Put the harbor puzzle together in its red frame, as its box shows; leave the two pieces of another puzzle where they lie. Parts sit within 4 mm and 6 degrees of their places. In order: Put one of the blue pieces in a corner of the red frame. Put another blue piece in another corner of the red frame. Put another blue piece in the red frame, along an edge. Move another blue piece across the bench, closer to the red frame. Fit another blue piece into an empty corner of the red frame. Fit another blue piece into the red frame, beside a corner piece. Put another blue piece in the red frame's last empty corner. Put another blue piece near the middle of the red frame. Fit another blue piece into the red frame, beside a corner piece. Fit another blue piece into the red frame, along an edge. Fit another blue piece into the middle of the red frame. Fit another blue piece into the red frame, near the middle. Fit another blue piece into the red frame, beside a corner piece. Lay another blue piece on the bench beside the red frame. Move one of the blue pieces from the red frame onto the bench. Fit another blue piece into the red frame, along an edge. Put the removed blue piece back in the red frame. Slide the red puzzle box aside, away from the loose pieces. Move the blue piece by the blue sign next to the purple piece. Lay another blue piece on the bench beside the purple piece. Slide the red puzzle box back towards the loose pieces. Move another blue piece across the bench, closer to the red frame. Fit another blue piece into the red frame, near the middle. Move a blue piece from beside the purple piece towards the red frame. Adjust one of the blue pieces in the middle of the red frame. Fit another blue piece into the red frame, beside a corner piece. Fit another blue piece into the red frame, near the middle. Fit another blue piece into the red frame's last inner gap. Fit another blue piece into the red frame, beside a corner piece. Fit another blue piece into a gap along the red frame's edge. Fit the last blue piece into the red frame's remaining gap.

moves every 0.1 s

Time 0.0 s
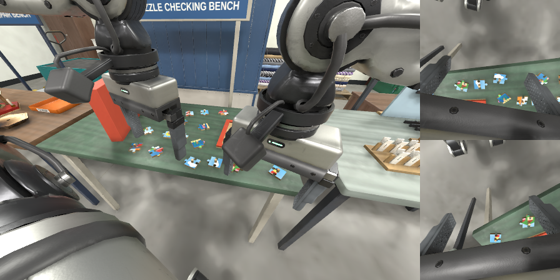C540 R518558286500600500416500554110e584512260 L470550305500600500416500554110e398495297 E533539

R500500500500500500460
R503499499500501500460
R508498498500503500460
R518494496500506500472
R528491494500511500500
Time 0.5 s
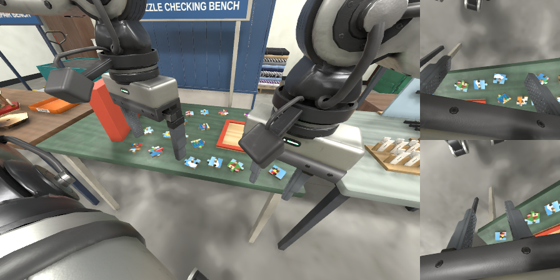C540 R523557285500600500419500559044e588512258 L470550305500600500416500554110e398495297 E533539

R540487491500518500500
R549485489500526500500
R555483488500532500500
R556483487500536500500
R557484487499538500500e526496452
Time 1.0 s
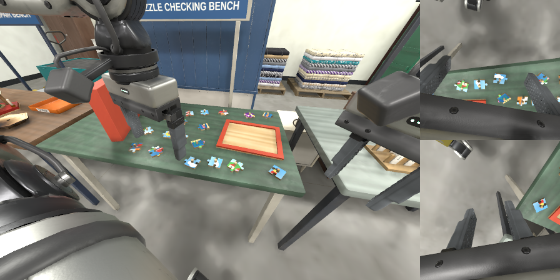C540 R547549280499600501455499590044e604511238 L470550305500600500416500554110e398495297 E533539

R558487487499539499500e522498452
R558491487500539499500e519503454
R558495487500539500500e515505456
R559497487500536500500e510501456
R558498487499532500500e507502460
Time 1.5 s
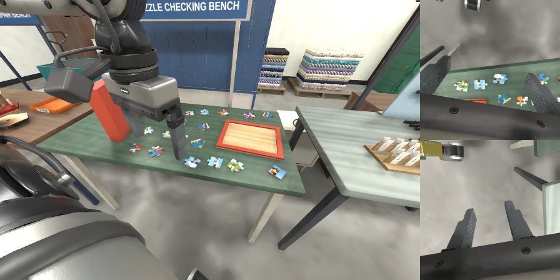C540 R581545272499600500530500595044e614511213 L470550305500600500416500554110e398495297 E533539

R552499488500526499500
R544499491500519499500
R533499493500512499500
R521500495
R511500498500502500500
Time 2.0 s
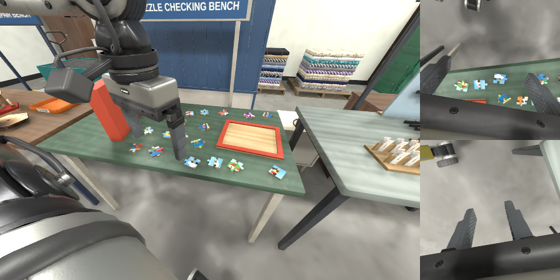C540 R599544268500600500554500584044e616515202 L470550305500600500416500554110e398495297 E533539

R504500500
hold
hold
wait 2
L500499501500499499500
L499499503500496499500
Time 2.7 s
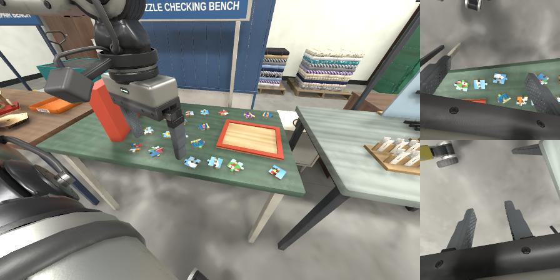C540 R600544268499600500554500584044e616515202 L470550305501600500415501553110e398496297 E533539

L498498505500494498500
L497497506500492497500e492507496
L496496508499490496500e490510495
L495496509499488495500e489513496
L495497511498486494500e488515497
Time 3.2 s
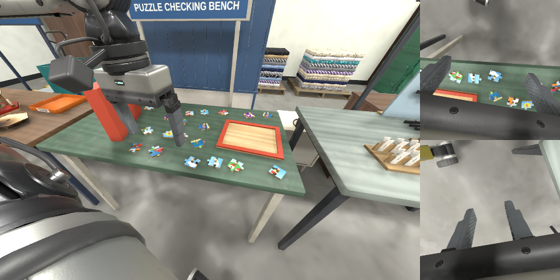C540 R600544268499600501554500584044e616515202 L468548309508600500407508536110e394500295 E533539

L495497511498485493500e488517496
L494497512497484493500e488520497
L494497513496483493500e489523499
L495498513495482493500e490524501
L496500513494483492500
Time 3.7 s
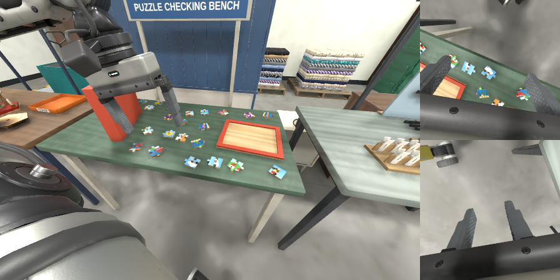C540 R600544268499600500554500584044e616515202 L465547316522597497403523505110e388511294 E533539

L497501513493483492500e493528505
L499502514492483493500e496527508
L501503513491484494500e500526511
L504505513491485495500e503526514
L506505512490486496500e506525517
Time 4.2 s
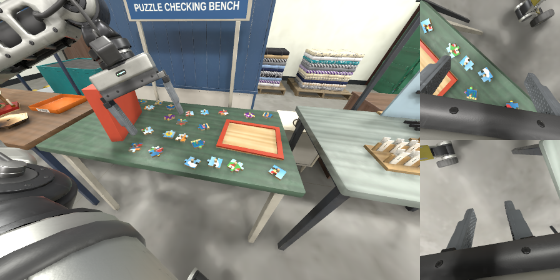C540 R600544268499600500554500584044e616515202 L466549323536593490409532473110e386526299 E533539

L509505511490487497500e508521519
L512505511490489499500e513519521
L514504510491490501500e516516523
Re500500500 L516504510492490503500e518510523
L517503509493491504500e519505523
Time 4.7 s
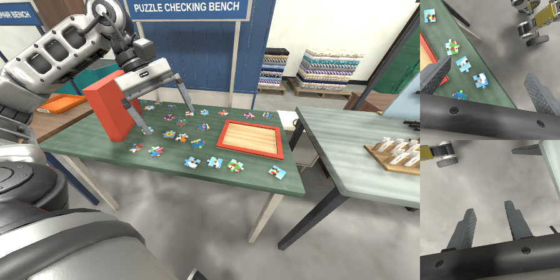C540 R600545268500600500554500584044e616515202 L473551328538591482417525450110e393536310 E533539

Re500501500 L518501509494491506500e522500524
Re500501499 L518501509496491508500e522495522
L516499508498492509500e522492519
L515498507499492509500e522489517
L513497507500491510500e520484514
